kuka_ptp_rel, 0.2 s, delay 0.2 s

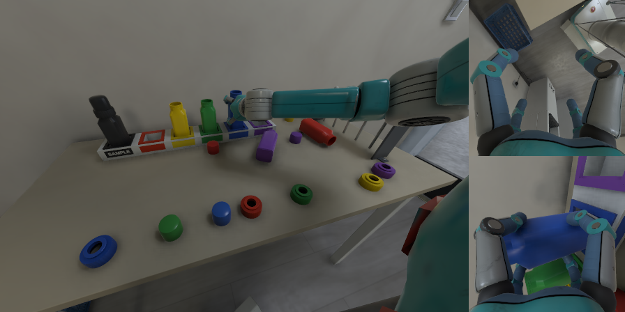R joints 27 45 -43 91 -16 -57 -53, 603 -390 116, 87 -31 -39, -3 74 -67, 74, tips 0 -45 123, 43 0 123, 0 43 123, -42 0 123. L joints 94 89 -84 128 -73 83 -34, 349 327 326, -1 1 -100, 0 -100 -1, 100, tips 0 57 123, 57 0 123, 0 -57 123, -57 0 123. Torso joints 493. Base. Head -36 38. Camera 146 -51 339, 64 -46 -62, -59 -81 0

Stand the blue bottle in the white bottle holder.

R: PTP_REL {A1 -0.25, A2 -0.42, A3 -0.15, A4 -0.99, A5 -0.85, A6 0.73, A7 0.69}
R: GRIP(59.4)
L: GRIP(100.4)
